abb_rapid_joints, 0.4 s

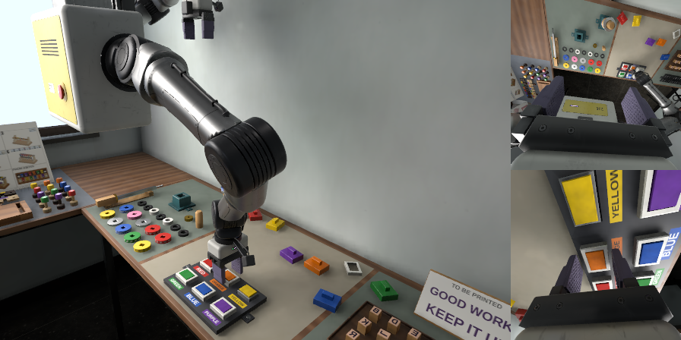R joints -18 74 -49 123 27 -52 152, 149 -382 38, 0 0 -100, -100 0 0, 49. L joints 120 18 -78 109 124 -99 97, 340 1 638, 0 0 -100, 0 -100 0, 94. Torso joints 439. Base. Camera -303 -949 583, 65 68 -34, 73 -69 2
T_ROB_R: MoveAbsJ [-17.7,74.1,-49.5,122.9,27.3,-52.4,151.5], vmax, fine, tool0;
T_ROB_R: g_MoveTo 48.9;
T_ROB_L: MoveAbsJ [120.0,17.9,-78.3,109.3,124.2,-98.6,97.1], vmax, fine, tool0;
T_ROB_L: g_MoveTo 94.0;
Set_torso [438.8];
Set_base [0.0,0.0,0.0];

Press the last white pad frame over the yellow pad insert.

T_ROB_R: MoveAbsJ [-10.6,77.4,-48.3,119.3,39.8,-51.3,135.0], vmax, fine, tool0;
T_ROB_R: g_MoveTo 64.9;
